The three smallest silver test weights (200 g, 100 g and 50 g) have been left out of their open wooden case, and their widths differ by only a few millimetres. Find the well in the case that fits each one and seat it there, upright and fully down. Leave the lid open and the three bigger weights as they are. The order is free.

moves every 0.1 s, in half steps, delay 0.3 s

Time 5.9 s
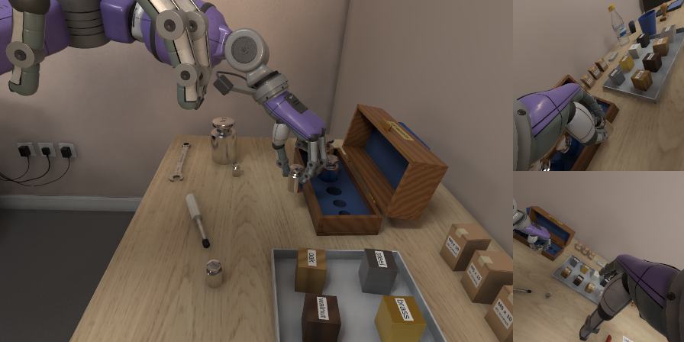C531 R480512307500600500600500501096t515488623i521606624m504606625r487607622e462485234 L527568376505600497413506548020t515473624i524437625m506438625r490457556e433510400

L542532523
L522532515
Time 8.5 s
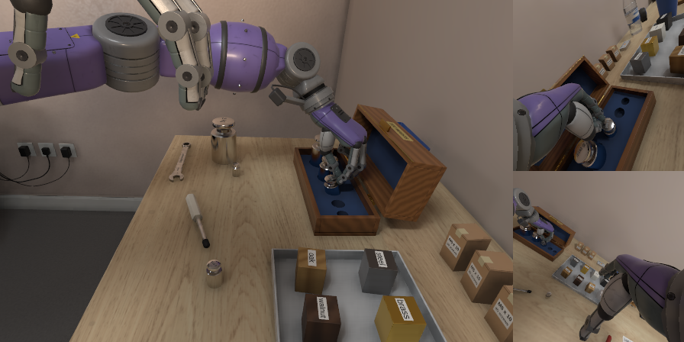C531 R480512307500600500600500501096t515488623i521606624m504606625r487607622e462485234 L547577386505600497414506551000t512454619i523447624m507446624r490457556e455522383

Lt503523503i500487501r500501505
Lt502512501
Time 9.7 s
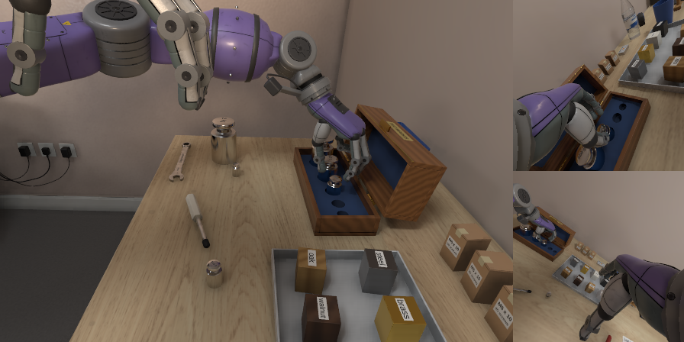C531 R480512307500600500600500501096t515488623i521606624m504606625r487607622e462485234 L543571383504600498414505551035t515478624i523428626m506428625r490460566e451517387

L425504423499490502500
L427506424499490502500
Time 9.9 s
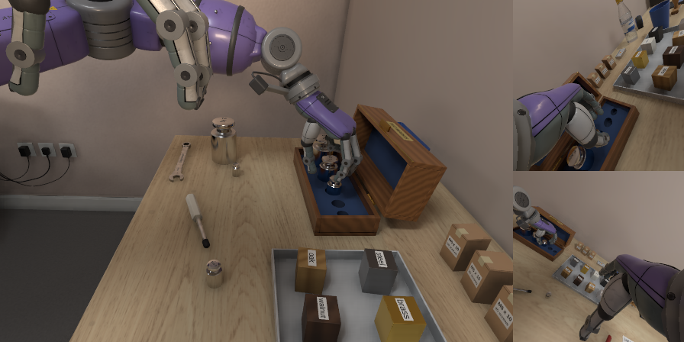C531 R479512307500600500600500501096t515488623i521606624m504606625r487607622e462485234 L537569377505600498413505549035t515478624i523428626m506428625r490460566e444512393

L425508423497490501500
L427508424497490501500
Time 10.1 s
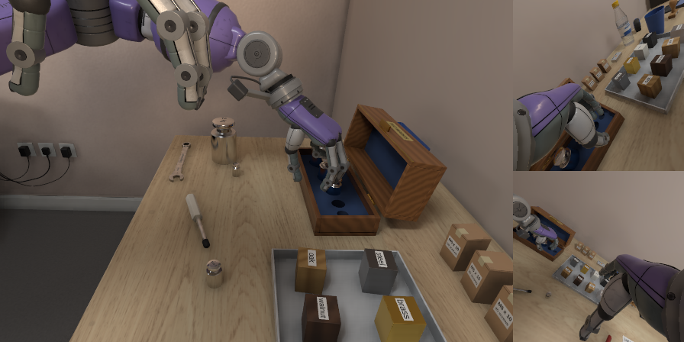C531 R480512307500600500600500501096t515488623i521606624m504606625r487607622e462485234 L529569369505600498411506545035t515478624i523428626m506428625r490460566e437508397

L428508426499490502500
L428510426501490503500
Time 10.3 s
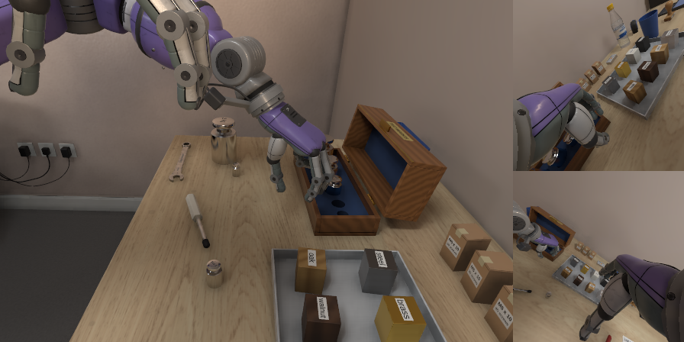C531 R480512307500600500600500501096t515488623i521606624m504606625r487607622e462485234 L521570361506600498409506541035t515478624i523428626m506428625r490460566e432503398

L428512426499490502500
L435512431499490502500
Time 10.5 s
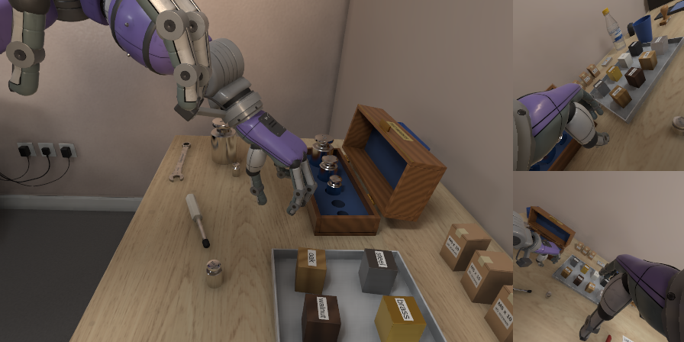C531 R479512307500600500600500501096t515488623i521606624m504606625r487607622e462485234 L513571353506600498408506538035t515478624i523428626m506428625r490460566e428498399

L444512441500492500500
L455514452500494500500
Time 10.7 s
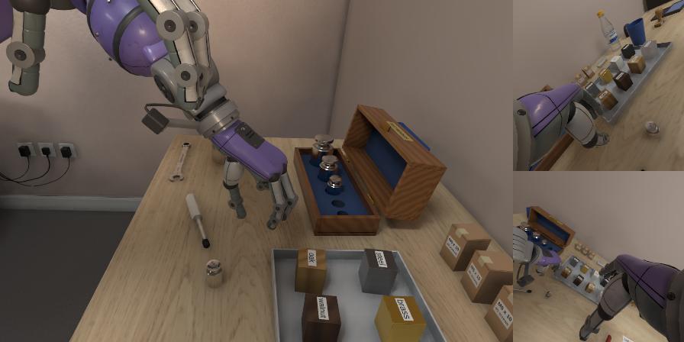C531 R479512307500600500600500501096t515488623i521606624m504606625r487607622e462485234 L505572345506600498406506535035t515478624i523428626m506428625r490460566e427494397

L469514468
L481514482
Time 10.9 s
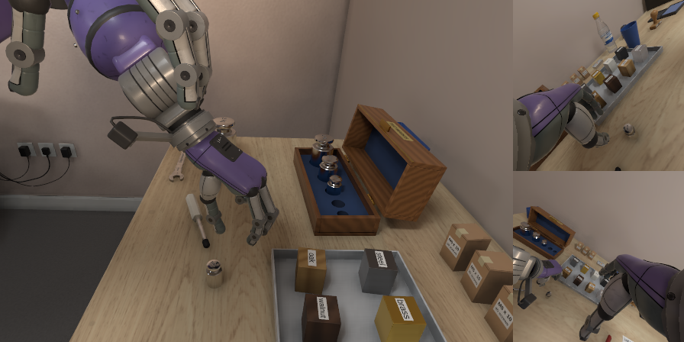C531 R479512307500600500600500501096t515488623i521606624m504606625r487607622e462485234 L498573338506600498405506532035t515478624i523428626m506428625r490460566e427494397

hold
hold
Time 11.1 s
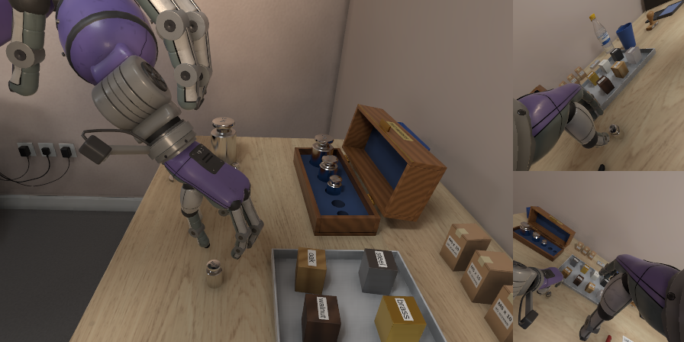C531 R479512307500600500600500501096t515488623i521606624m504606625r487607622e462485234 L494574334506600499405506530035t515478624i523428626m506428625r490460566e428495397

hold
L501516498
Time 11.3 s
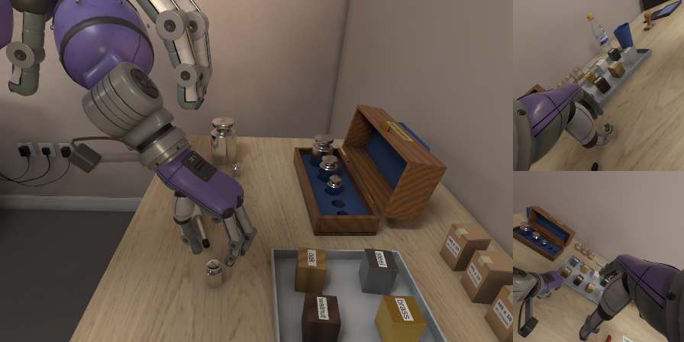C531 R479512307500600500600500501096t515488623i521606624m504606625r487607622e462485234 L492576332506600499405506530035t515478624i523428626m506428625r490460566e429496397

L501530498499500502500t500497500i500503500m500502500
L501536498t500495500i500505500m500505500
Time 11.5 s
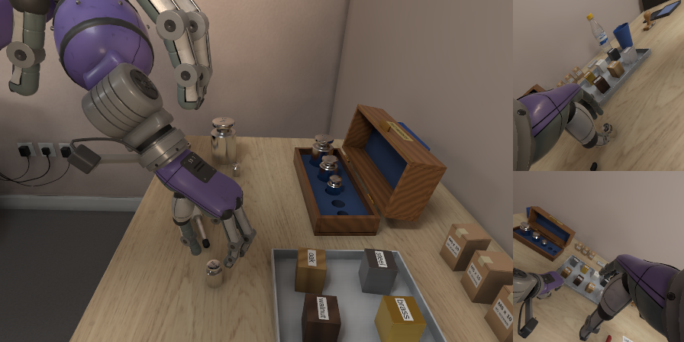C531 R479512307500600500600500501096t515488623i521606624m504606625r487607622e462485234 L492576332506600498405506530035t515478624i523428626m506428625r490460566e429496397

L501532498i500505500
L500520500t499496500i500505500m500505500
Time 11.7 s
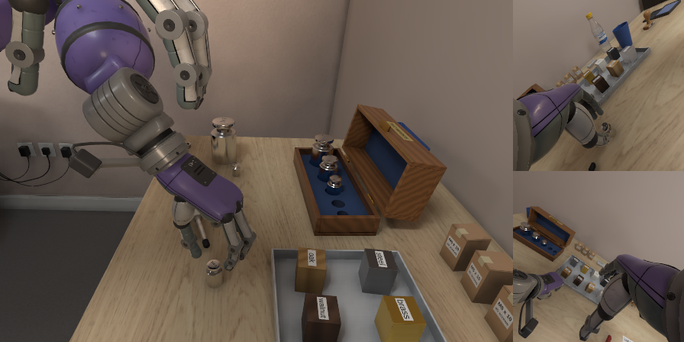C531 R479512307500600500600500501096t515488623i521606624m504606625r487607622e462485234 L492578332505600498405505530035t515478624i523428626m506428625r490460566e430497397

Lt499496500i500505500m500505500
Lt500496500i500506500m500505500
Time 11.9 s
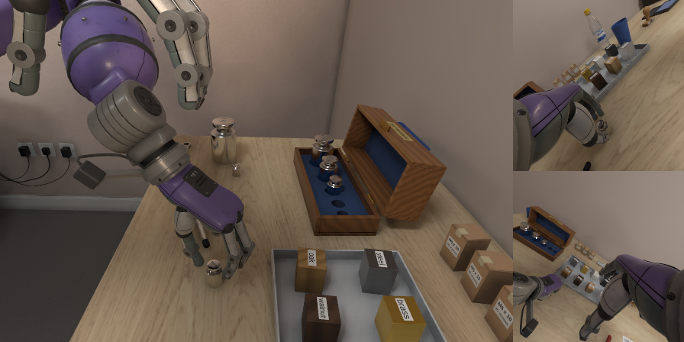C531 R480512307500600500600500501096t515488623i521606624m504606625r487607622e462485234 L493582332505600498405505530029t516475624i523431626m506432625r490460566e431499397

Lt500496500i500506500m500505500
Lt500496500i500506500m500505500
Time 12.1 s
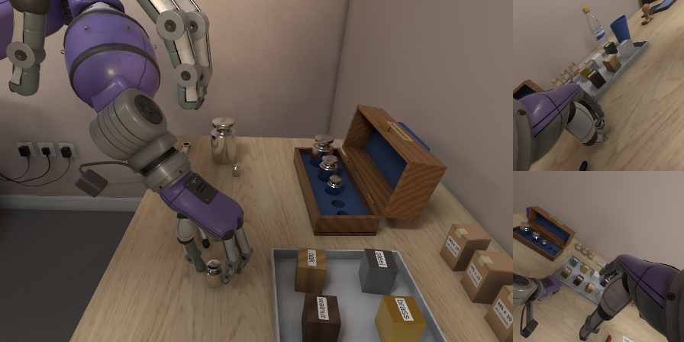C531 R480512307500600500600500501096t515488623i521606624m504606625r487607622e462485234 L493583332505600498405505530024t515473624i523434626m506434625r490460566e433500397

Lt500498499i500502499m500501499
Lt501492497i499503498m500502498r500500499
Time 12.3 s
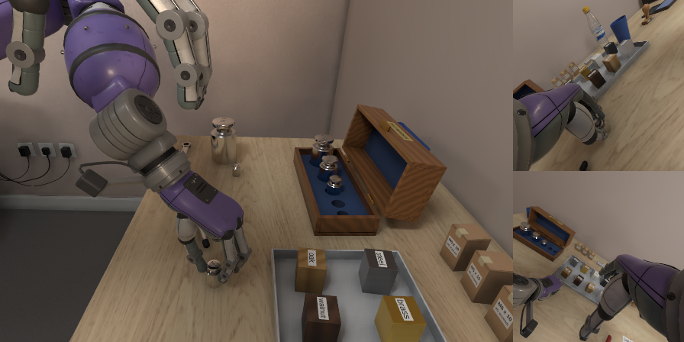C531 R479512307500600500600500501096t515488623i521606624m504606625r487607622e462485234 L493583332505600498405505530018t515471624i523438626m506438625r490460566e432500397

Lt501486496i499505498m500504498r500500497
Lt501485496i499507498m500506498
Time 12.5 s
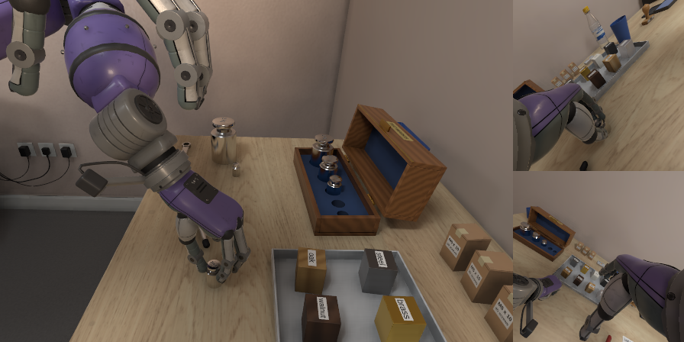C531 R480512307500600500600500501096t515488623i521606624m504606625r487607622e462485234 L493583332505600498405505530017t515471625i524440626m506439626r490460566e432500397

Lt501487497r500500497
Li499508497m500507497r500500497
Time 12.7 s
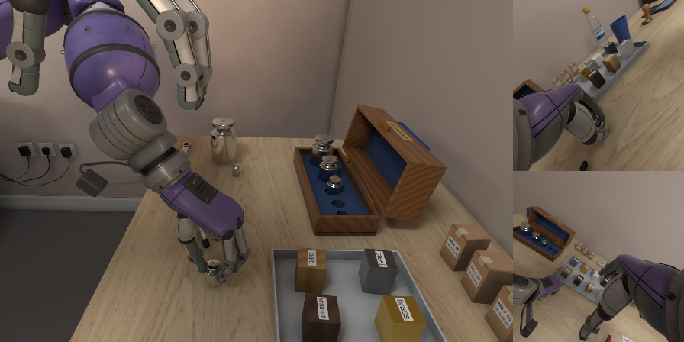C531 R480512307500600500600500501096t515488623i521606624m504606625r487607622e462485234 L493583332505600498405505530016t515470624i524439625m506439625r490460565e432500397

Lt501487496
L500498500r500500497
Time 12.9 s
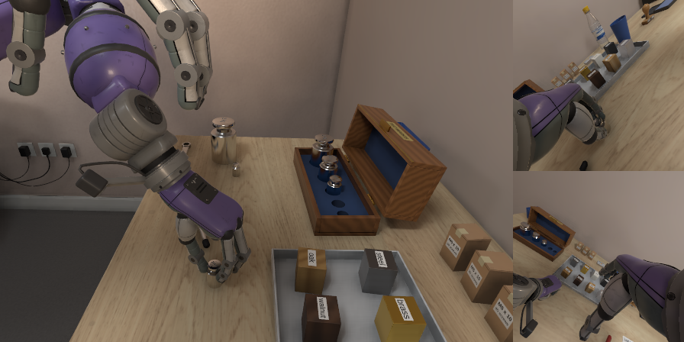C531 R480512307500600500600500501096t515488623i521606624m504606625r487607622e462485234 L493583332505600498405505530015t515468624i524439626m506438625r490460563e432500397

L502486501
L507472505r500499497
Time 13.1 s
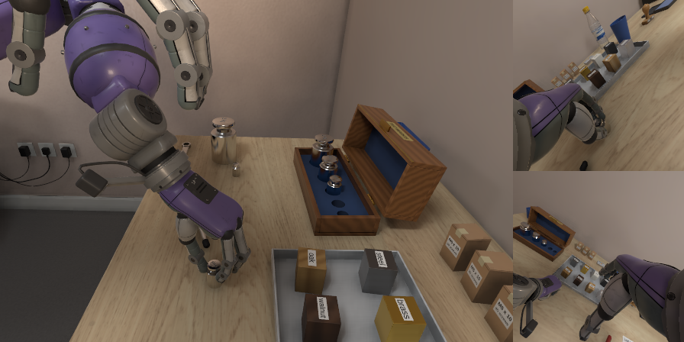C531 R480512307500600500600500501096t515488623i521606624m504606625r487607622e462485234 L493583332505600498405505530015t515469624i524440625m506439625r490460561e432500397

L519460516
L538452530500496500500
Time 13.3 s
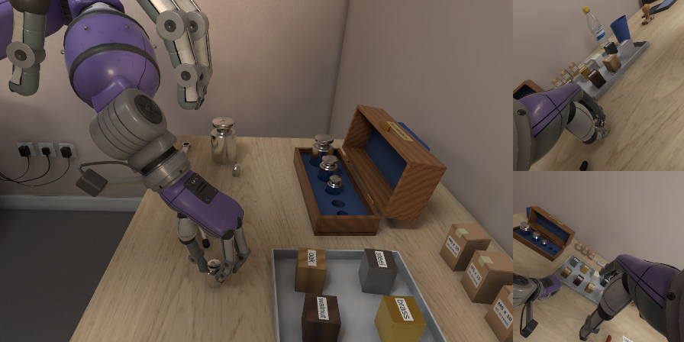C531 R480512307500600500600500501096t515488623i521606624m504606625r487607622e462485234 L493583332505600498405505530015t515469624i524440625m507439625r490460560e432500397

L557456546500492500500r500499499e490474492
L573464559500488500500e499480491
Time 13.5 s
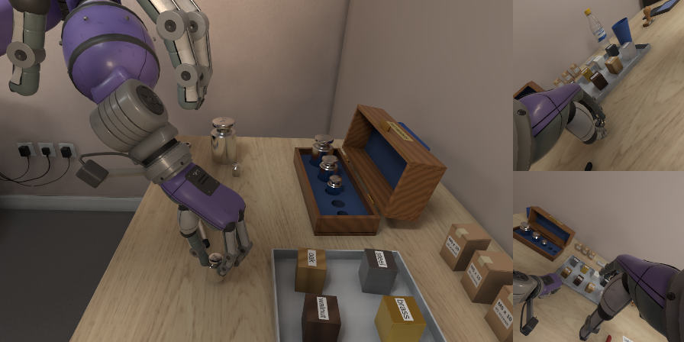C531 R480512307500600500600500501096t515488623i521606624m504606625r487607622e462485234 L494579333505600498405505530015t515469624i524440625m507439625r490459558e431498397

L579474566500486500500e512488485
L581480567500486500500t502486496r500499499
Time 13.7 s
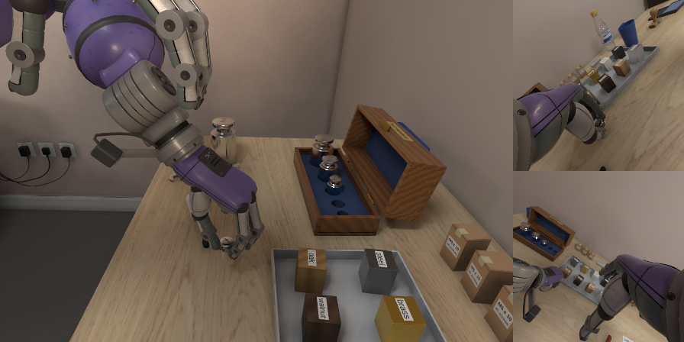C531 R479512307500600500600500501096t515488623i521606624m504606625r487607622e462485234 L498574337505600498404505528014t515469624i524440625m507439625r490459557e429495396

L583488567500486500500
L583490567501488498500
